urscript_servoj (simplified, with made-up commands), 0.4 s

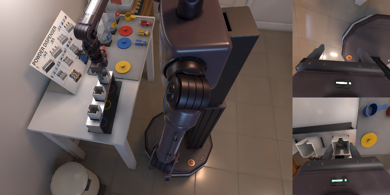R joints 91 38 -112 104 -69 -4 -16, 437 -155 917, -1 0 -100, -14 -99 0, 51. L joints 16 25 -121 43 -2 -14 119, 116 274 472, 0 0 -100, 0 -100 0, 110. Torso joints 806. Base. Camera 168 521 1807, 4 -50 -87, -100 2 -6
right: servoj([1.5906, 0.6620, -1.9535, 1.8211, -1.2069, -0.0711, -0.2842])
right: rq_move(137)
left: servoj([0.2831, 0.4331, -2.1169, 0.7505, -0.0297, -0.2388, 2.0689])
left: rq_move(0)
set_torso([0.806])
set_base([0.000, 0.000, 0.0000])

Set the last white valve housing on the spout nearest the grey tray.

right: servoj([1.5897, 0.6619, -1.9541, 1.8190, -1.2062, -0.0701, -0.2861])
right: rq_move(95)
set_base([0.000, 0.000, -0.0001])
